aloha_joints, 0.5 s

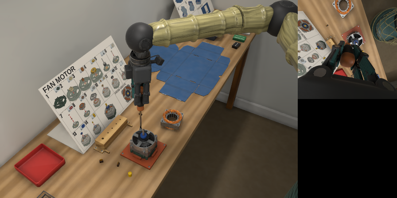R joints 95 63 88 114 -87 -90 7, 673 -318 243, 1 1 -100, -69 72 0, 27. Torso joints 698. Camera 277 323 921, 36 -64 -68, -87 -50 0
[1.652, 1.099, 1.531, 1.984, -1.525, -1.570, 0.125, 0.24, 0.698]

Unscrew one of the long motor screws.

[1.626, 1.092, 1.555, 1.975, -1.532, -1.586, -0.880, 0.00, 0.699]
